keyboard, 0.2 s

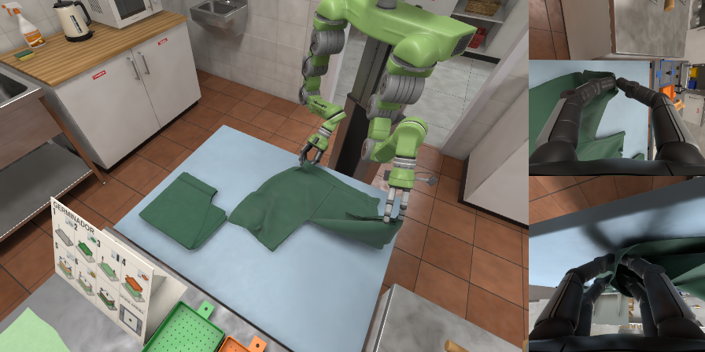R 197 912 827, -47 74 -48, 71 0 -70, 0, tips 18 -8 148, 18 6 148, -18 6 148, -18 -9 148. L 405 705 428, -8 77 -63, -48 -59 -65, 0, tips 18 6 144, 18 -10 144, -18 -64 147, -18 64 147. Base. Camera 1764, 0 77 64, 100 -1 0

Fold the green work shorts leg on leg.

L> a6 r15 s8 k2 j2
